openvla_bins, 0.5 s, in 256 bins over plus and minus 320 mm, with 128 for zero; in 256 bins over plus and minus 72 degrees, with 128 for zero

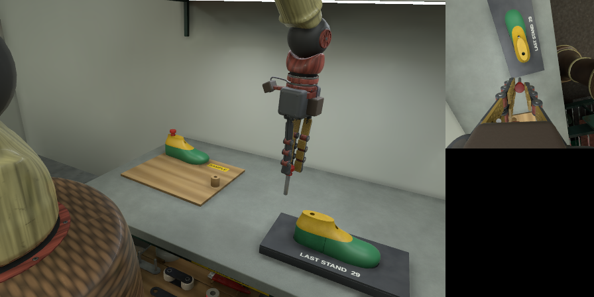R 156 35 730, -5 92 39, -65 27 -71, 21. Camera 495, 4 -92 -38

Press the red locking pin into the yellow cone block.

148 138 106 128 128 128 15
